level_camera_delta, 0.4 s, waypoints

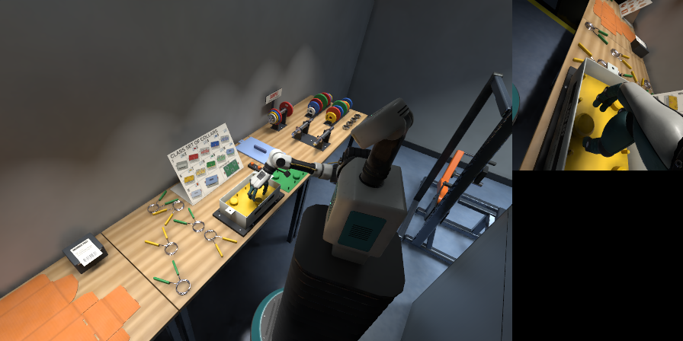R 66 991 950, -3 100 -2, -79 -3 -61, 54, tips 15 13 124, 24 81 125, 6 82 125, -10 40 65, -22 39 58. Base. Camera 1099, 4 65 76, 100 -5 0

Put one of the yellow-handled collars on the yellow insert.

R500447500500500500500t500500500i500500500m500500500r500500501l500500501
